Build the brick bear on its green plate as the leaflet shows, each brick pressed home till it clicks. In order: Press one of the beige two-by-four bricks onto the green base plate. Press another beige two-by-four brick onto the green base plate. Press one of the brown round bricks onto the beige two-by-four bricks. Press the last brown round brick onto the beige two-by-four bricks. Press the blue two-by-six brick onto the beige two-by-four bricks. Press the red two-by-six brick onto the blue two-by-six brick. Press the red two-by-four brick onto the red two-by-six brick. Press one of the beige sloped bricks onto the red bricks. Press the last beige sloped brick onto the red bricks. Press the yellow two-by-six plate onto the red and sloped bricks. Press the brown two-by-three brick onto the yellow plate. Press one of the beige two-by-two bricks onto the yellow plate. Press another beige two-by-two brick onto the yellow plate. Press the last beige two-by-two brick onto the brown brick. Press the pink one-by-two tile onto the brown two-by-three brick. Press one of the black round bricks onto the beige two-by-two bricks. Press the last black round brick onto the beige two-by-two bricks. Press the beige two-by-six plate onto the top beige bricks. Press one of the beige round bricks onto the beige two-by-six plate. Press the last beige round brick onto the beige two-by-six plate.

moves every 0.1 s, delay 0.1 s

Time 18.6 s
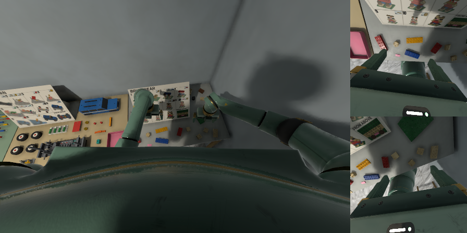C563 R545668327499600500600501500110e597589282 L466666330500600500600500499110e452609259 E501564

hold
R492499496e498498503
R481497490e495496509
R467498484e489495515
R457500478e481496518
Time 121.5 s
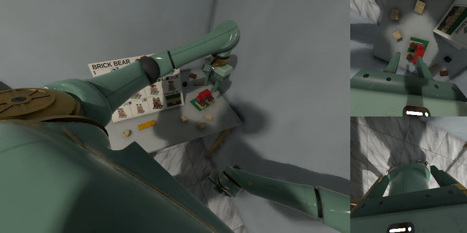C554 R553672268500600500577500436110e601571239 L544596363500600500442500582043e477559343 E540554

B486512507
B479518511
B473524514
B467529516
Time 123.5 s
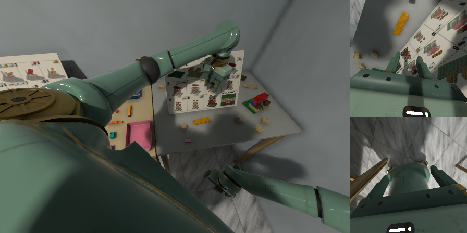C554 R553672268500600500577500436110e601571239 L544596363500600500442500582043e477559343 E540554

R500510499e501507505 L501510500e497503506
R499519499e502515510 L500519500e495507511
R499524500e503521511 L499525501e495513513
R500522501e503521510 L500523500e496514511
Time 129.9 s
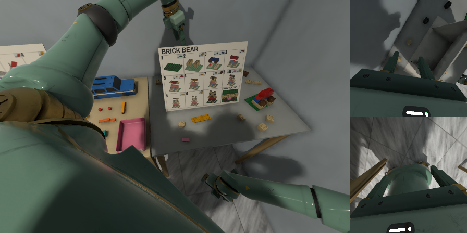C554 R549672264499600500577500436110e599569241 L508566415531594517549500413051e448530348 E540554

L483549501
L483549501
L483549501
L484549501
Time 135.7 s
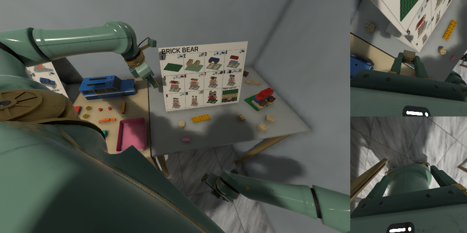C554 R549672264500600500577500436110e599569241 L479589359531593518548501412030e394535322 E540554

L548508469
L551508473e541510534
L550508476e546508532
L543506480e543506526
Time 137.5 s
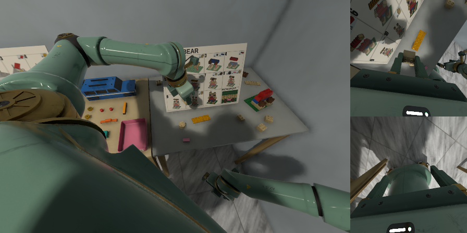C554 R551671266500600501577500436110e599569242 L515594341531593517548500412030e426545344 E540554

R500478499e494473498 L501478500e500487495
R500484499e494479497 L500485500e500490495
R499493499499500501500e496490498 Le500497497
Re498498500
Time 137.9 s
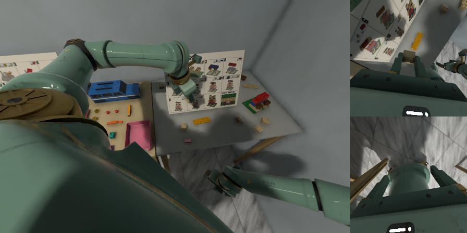C554 R553672269500600501577500436110e600568244 L517595345531593517548500412030e429548345 E540554

L501501500
hold
hold
hold
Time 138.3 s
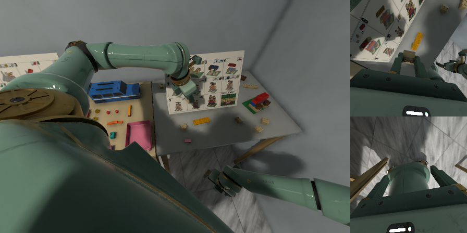C554 R553672268500600500577500436110e599567244 L518595345531593517548500412030e429549344 E540554

B501499499
B504496498
B508493497
B512490495
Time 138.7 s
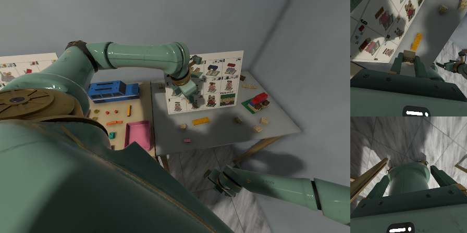C554 R553672268500600500577500436110e599567244 L518595345532593517548500412030e429549344 E540554

B515487493
B518485492
B520483491
L500499500 B523481490
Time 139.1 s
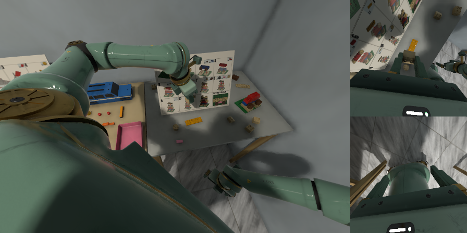C554 R553672269500600500577500436110e598567244 L518595345531593517548500412030e427549344 E540554

B525479489
B526477488
B527476488
B527476488
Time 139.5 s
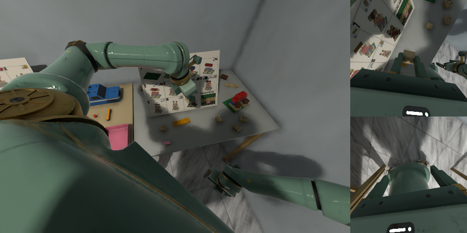C554 R553672268500600500577500436110e597567244 L517595345531593517548500412030e426548344 E540554

B528476487
B528476487
B527477488
B525478489
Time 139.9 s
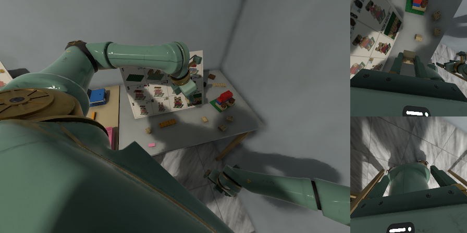C554 R553672268500600500577500436110e597567244 L517595345531593517548500412030e426548344 E540554

B523480490
B522481490
B519484491
B516486493
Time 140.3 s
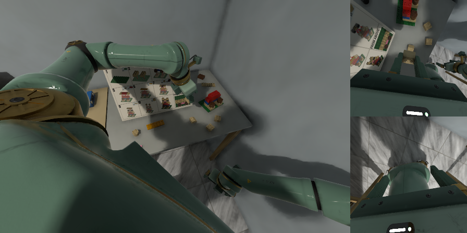C554 R553672268500600500577500436110e598567244 L517595345531593517548500412030e427548344 E540554

B513489494
B510492496
B507494497
hold
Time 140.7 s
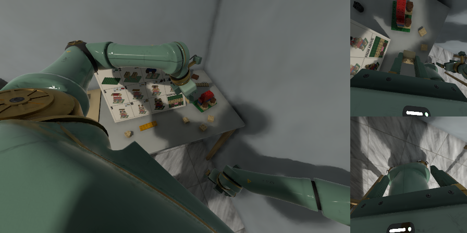C554 R553672268499600500577500436110e599567244 L517595345531593517548500412030e429548344 E540554

hold
hold
hold
hold
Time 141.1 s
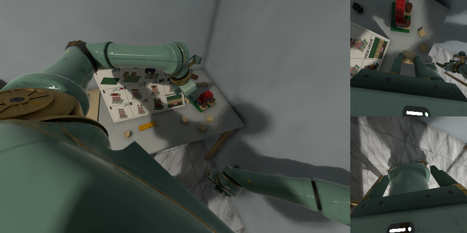C554 R553672268500600500577500436110e599567244 L518595345531593517548500412030e429548344 E540554

hold
hold
L508501508500499500500
L518504518
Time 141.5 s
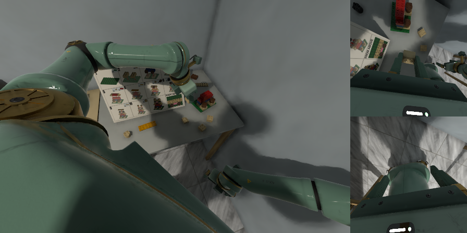C554 R553672268500600500577500436110e599567244 L518595345531593517548500412030e429548344 E540554

L527506527500498500500
L531508532501497500500
L534509534501497499500
L534511534501497499500
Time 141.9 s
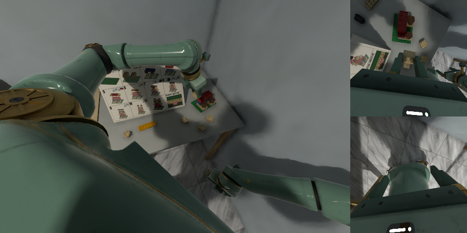C554 R553672268500600500577500436110e599567244 L527598355530594517550500414030e439551347 E540554

L534512534501497499500
L534513534501497499500
L534515534501497499500
L532516533501497500500
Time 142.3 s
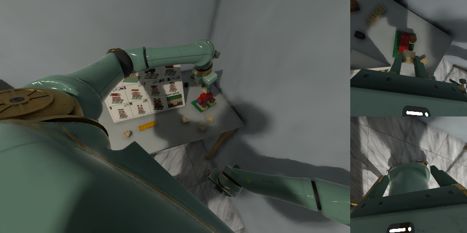C554 R553672268500600500577500436110e599567244 L542603369530594519553500415030e454555347 E540554

L527514528
L521511522501498499500
L514507515
L509505510
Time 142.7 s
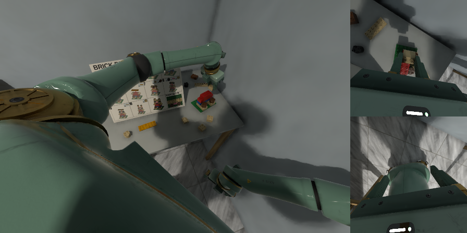C554 R553672268500600500577500436110e599567244 L554610382529594519556500417030e469558345 E540554

L505502505501499500500
L503501502
hold
hold
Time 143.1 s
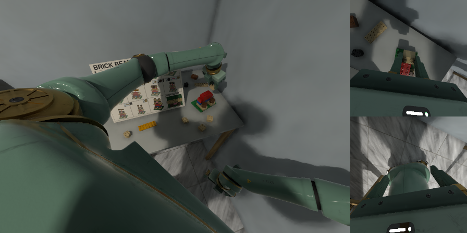C554 R553672268500600500577500436110e599567244 L556611384529593521557500418030e473558344 E540554

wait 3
L500503500501500499500
L500508500501501498500
L500512500
L500513500
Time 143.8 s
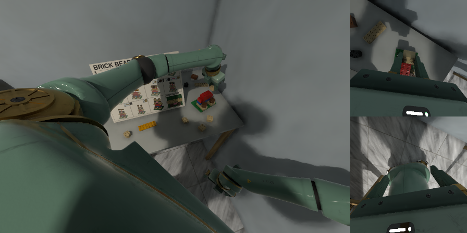C554 R553672268500600500577500436110e599567244 L556613384530593521557500418030e473559344 E540554

L499511498
L497508498
L497505499
L499504499
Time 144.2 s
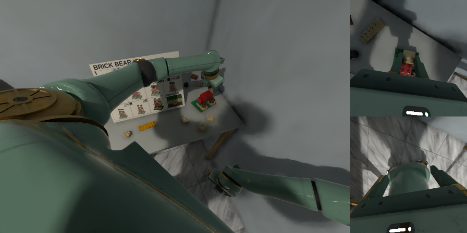C554 R553672268500600500577500436110e599567244 L555618384531593521556500417030e472562343 E540554

L500503499
L500503499
hold
L500501500
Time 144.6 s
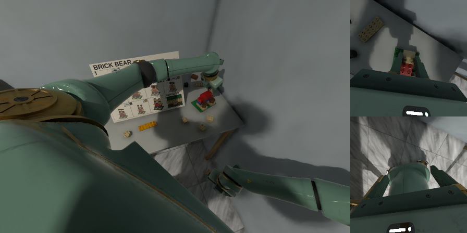C554 R553672268500600500577500436110e599567244 L555619384531593521556500417030e472562343 E540554

L500503500
L500505500
L500505500
L500504500
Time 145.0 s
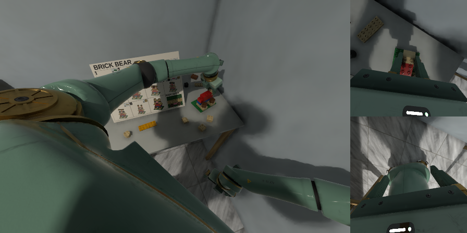C554 R553672269500600500577500436110e599567244 L555620384531593521556500417030e473563343 E540554

L500502500
L499501500
hold
hold
L500500500500500500514
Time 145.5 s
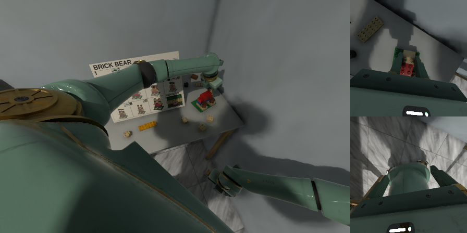C554 R553672268500600500577500436110e599567244 L555620384531593521556500417030e472563343 E540554

L500499500500500500513
hold
hold
L499499499
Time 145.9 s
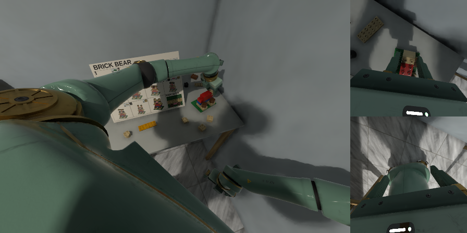C554 R553672268500600500577500436110e599567244 L555620384531593521556500417043e472563343 E540554

hold
hold
hold
L500489500
L498479498500500500508
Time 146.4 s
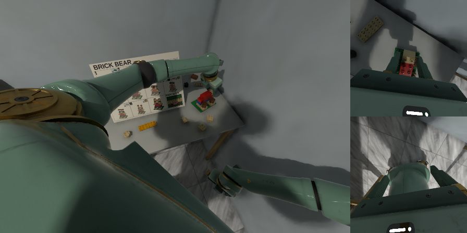C554 R553672268500600500577500436110e599567244 L555620384531593521556500417043e472563343 E540554

L488479488499501502500
L476487477497502505500
L468492468496503508500e472491507
L464495464495503509500
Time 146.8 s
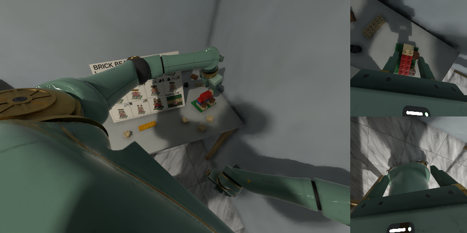C554 R553672268500600500577500436110e599567244 L551613379529594519555500417051e466560345 E540554

L463500463495503509500
L462507463494503509500
L463515463494502509500
L465520464494502509500
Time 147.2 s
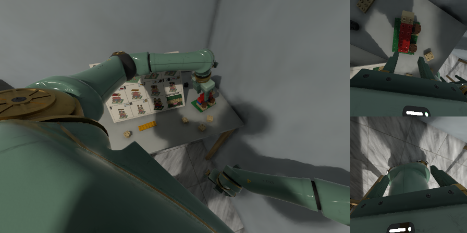C554 R553672268500600500577500436110e599567244 L536613364518598513552502414051e455557347 E540554

L466524466494503509500
L467526468494503508500
L472523472495502507500
L478518478496502506500
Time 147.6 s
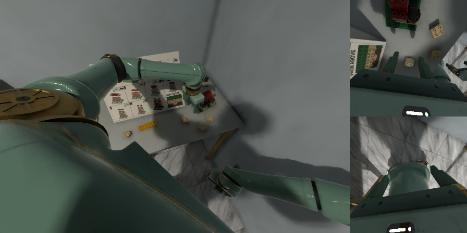C554 R553672268500600500577500436110e599567244 L522622350507600505548501413051e446560346 E540554

L485513485497501505500
L490509490498501503500
L495504495
L498502497
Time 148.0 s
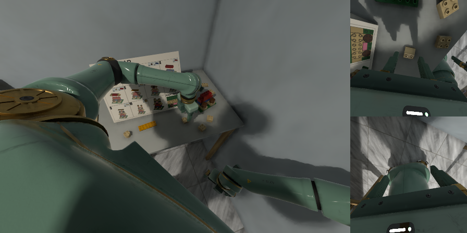C554 R553672268500600500577500436110e599567244 L515628344501600501547500412051e444561345 E540554

hold
L500500499
hold
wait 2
L500507499499499500500
